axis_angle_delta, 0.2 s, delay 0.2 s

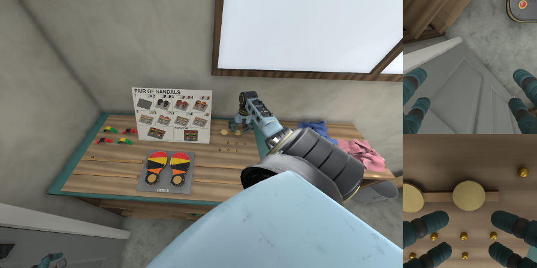R 356 -578 910, -8 9 -99, -72 -69 0, 37, tips 19 -27 112, 19 27 111, -19 27 111, -19 -26 111. L 341 314 962, 18 0 -98, -98 0 -18, 92, tips 18 54 131, 19 -54 131, -19 -55 131, -19 54 131. Base. Head -42 52. Camera 108 -52 1567, 46 -42 -79, -67 -74 0

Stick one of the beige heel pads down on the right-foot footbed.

right position: 0.0 0.0 -1.0; rotation: -0.78 -0.62 0.11 0.7; gripper: 3.7; thumb: 0.0 0.0 0.0; index: 0.0 0.0 0.0; middle: 0.0 0.1 0.0; ring: 0.0 0.0 0.0
left position: 0.0 0.0 0.0; gripper: 9.2; thumb: 0.0 0.0 0.0; index: 0.0 0.0 0.0; middle: 0.0 0.0 0.0; ring: 0.0 0.0 0.0
base: 0.0 0.0 0.0
